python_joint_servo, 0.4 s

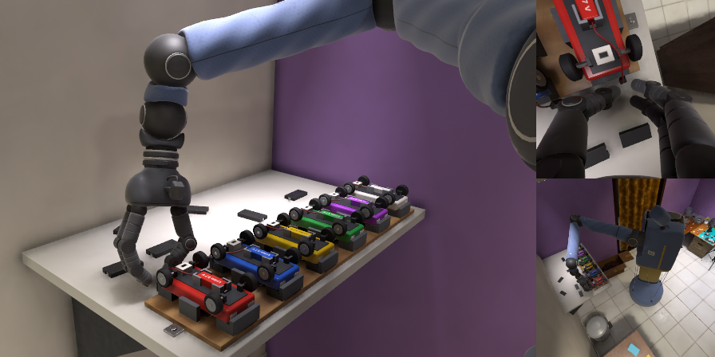R joints 4 102 -17 115 -63 21 87, 518 -592 835, 3 32 -95, 87 45 18, 15, tips 0 -19 176, 15 18 178, -15 18 177. Torso joints 589. Base. Camera 356 108 1231, -4 -95 -31, -100 3 3
arm.servo_j([0.069, 1.783, -0.305, 2.008, -1.100, 0.371, 1.516])
arm.gripper.move(0.015)
arm.move_thumb(0.000, -0.019, 0.176)
arm.move_index(0.015, 0.018, 0.178)
arm.move_middle(-0.015, 0.018, 0.177)
torso.move(0.589)
base.move(0.000, 0.000, 0.000)

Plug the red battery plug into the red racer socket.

arm.servo_j([0.097, 1.794, -0.356, 2.032, -1.072, 0.367, 1.529])
arm.gripper.move(0.016)
arm.move_thumb(0.000, -0.020, 0.176)
arm.move_middle(-0.015, 0.019, 0.178)
